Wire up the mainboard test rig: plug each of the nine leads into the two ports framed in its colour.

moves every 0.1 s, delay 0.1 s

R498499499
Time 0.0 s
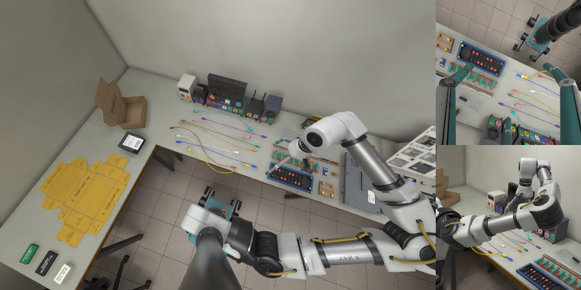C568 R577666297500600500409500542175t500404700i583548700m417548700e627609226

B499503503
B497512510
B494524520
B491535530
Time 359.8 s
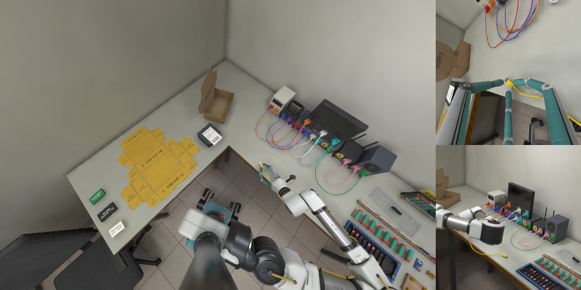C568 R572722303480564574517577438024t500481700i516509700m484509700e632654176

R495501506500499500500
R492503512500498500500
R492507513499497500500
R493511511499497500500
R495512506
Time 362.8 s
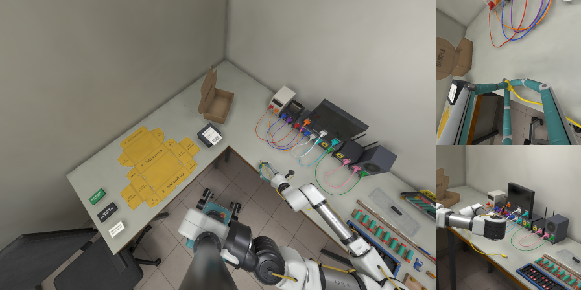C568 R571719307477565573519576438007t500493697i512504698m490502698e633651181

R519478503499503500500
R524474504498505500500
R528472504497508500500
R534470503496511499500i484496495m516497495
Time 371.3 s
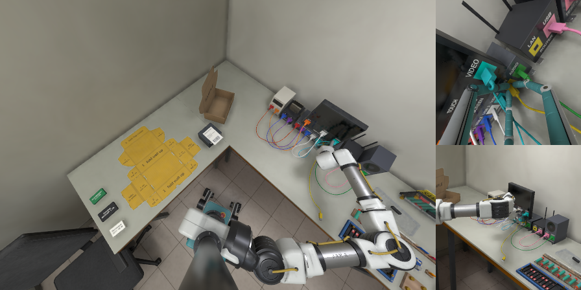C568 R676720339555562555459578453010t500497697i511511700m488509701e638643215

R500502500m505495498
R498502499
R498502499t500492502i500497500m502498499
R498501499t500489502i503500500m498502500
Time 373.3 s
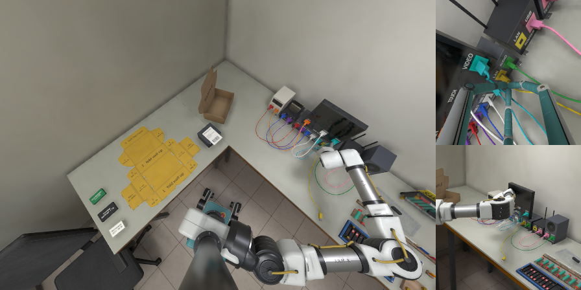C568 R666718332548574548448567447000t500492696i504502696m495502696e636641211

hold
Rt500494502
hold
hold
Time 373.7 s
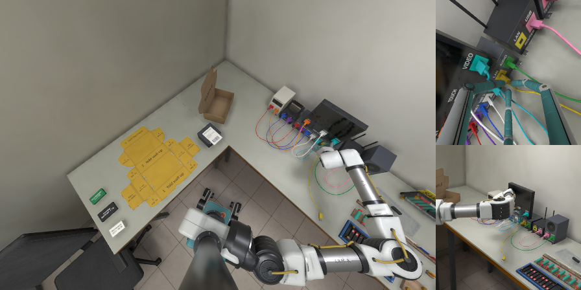C568 R666718332547574548448567447016t500485699i513507700m488507699e636641211

R499504501502503498500t500501500i499500500
R500510503504505496500
R500513504504506495500
R500512504504505496500
R500507503503504497500m500499500
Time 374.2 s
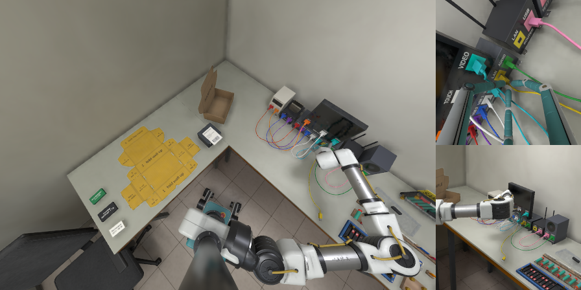C568 R667721333553570548448571452015t500486699i512507700m488507699e636642213

Rm500499500
Rm500500501
Ri497498500m502499500
Ri495497500m505498500
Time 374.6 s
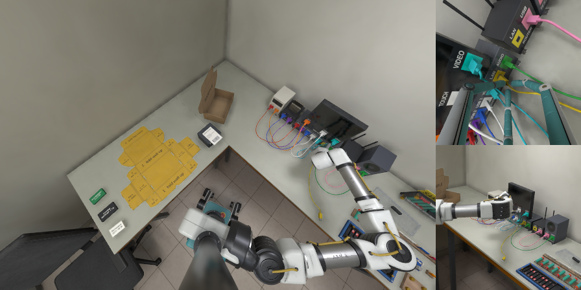C568 R667722334555568548448573455015t500486699i512507700m488506700e636643215

Ri495497500m505498500
Ri495497500m505498500
Ri495496499m505497500
Ri494496499m505497500
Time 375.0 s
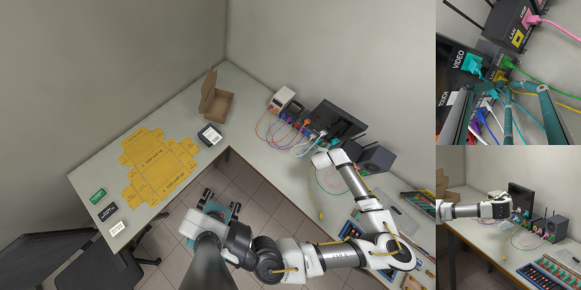C568 R667723333555568548448573455008t500486699i507505700m494504700e636643215

Ri494496499m506497499
Ri497499499m507497499
Rt500504499i493496497m507497497
Rt500508497i487493494m512494494
hold
Rm512494495
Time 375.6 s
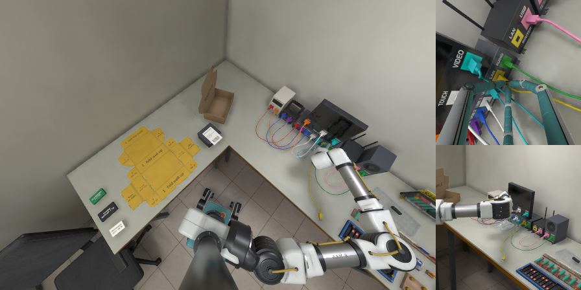C568 R667723333555569548448573455005t500487699i508503700m495502700e636643215

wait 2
R500498500499499500500
R502496499497496503500
R504494498494493506500
R504493498495494506500
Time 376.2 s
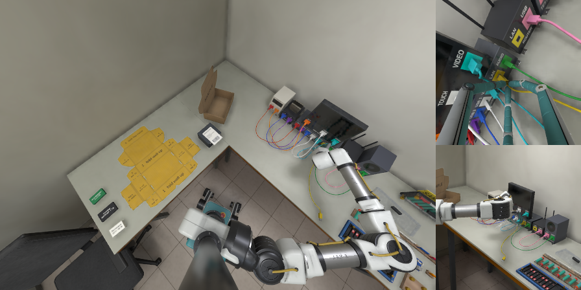C568 R667722333552571547448570451005t500487698i508503700m495502700e636642214

hold
hold
hold
hold
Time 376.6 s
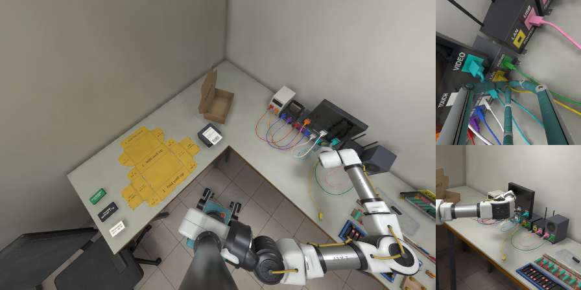C568 R668722333548574547447567448005t500487698i508503700m495502700e636642213

hold
R502498502
R503497504
R505497505
R506497506t500505499
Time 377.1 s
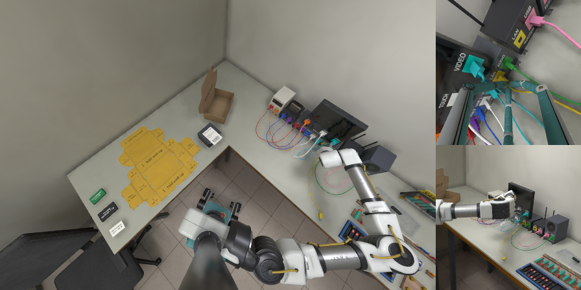C568 R668721333547575547447567448005t500489698i508505701m495504700e636642213

R507497507
R508497508t500504499i485490494m514490494
R508497509t500502500i487490495m512490495
R509497510
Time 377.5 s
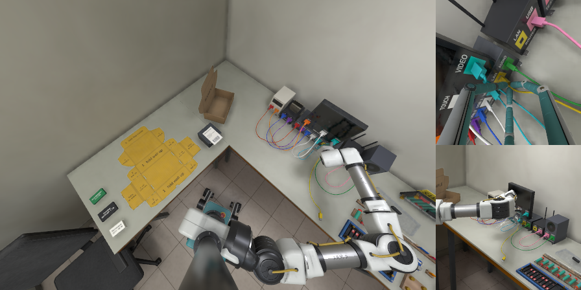C568 R670721334547575546447566447006t500492697i508508701m495507700e637642215

Rt500502499i486488494m513488494
Rt500501499
Ri487488495m512488495
Rt500501500i485487494m514488494
Rt500502499i484486493m515487493
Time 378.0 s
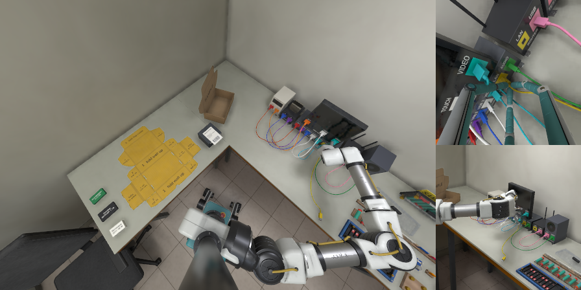C568 R671721335547575546447566447005t500494697i508509701m495508700e637642216

Rt500504499i482485492m516486492
R505498504t500502499i485487493m514487493
R503499503t500496501i494492496m504493496
R502500501t500490503i505498499m493499499
R500501499t500489503i508500500m490502500
R498501497t500488503i509501500m489503501
R496500495t500492502i504502500m494503501
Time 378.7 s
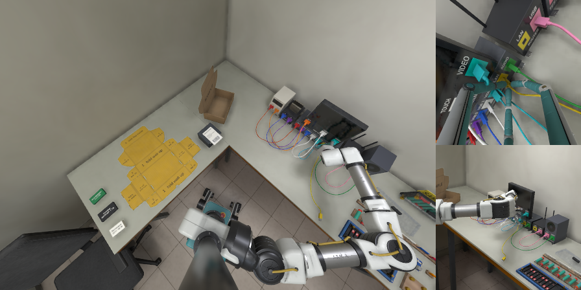C568 R670722335548574547447567448018t500485699i514508700m487508699e636642214

R495496494t500494501m498501500e500498497
R494490492
R494485486
R496480480
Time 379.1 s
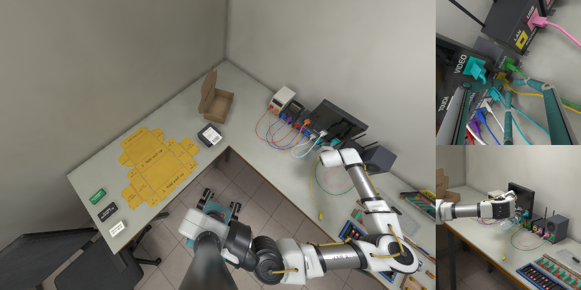C568 R668721333548574547447567447026t500479700i516509700m484509699e636641212

R501478474t500501500
R507479467t500505499i495498499m504498499
R512480462t500509498i490494497m510494497
R515482457t500501500i501500500m499500500
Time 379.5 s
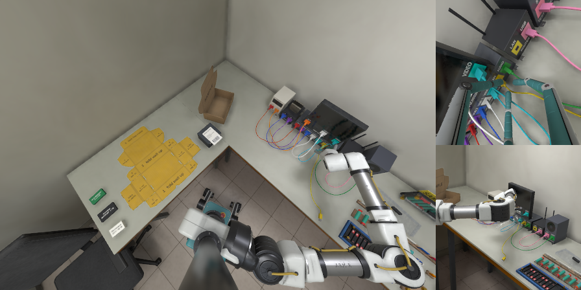C568 R670714324548574547447567448020t500482699i513508699m486508699e636642201

R514483456500504504500m496502501
R509485459499509508500m495503502
R504487464499515512500
R500489468498518514500
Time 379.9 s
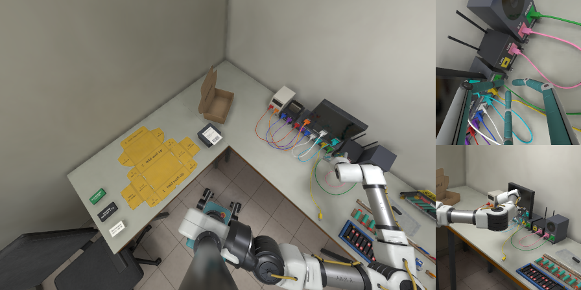C568 R674710311546577544441564451023t500482700i515509699m484509700e634645189

R497491471498519515500
R496492474497520514500
R494493476497520514500
R493493479497521513500e501493506
